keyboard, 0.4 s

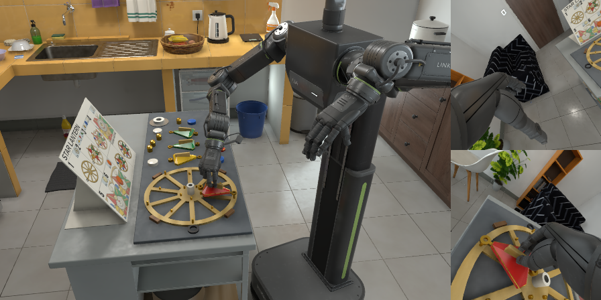R -42 756 1022, -2 100 -6, -25 -7 -96, 3, tips 13 31 105, 20 46 106, 6 47 105, -8 36 47, -19 35 42. L 210 404 672, 0 100 0, 92 0 38, 81, tips 13 10 103, 18 -89 104, 3 -90 105, -11 -90 102, -24 -88 86. Base. Camera 830, 0 52 85, 100 0 0

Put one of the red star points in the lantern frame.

R> f7 w1 x3
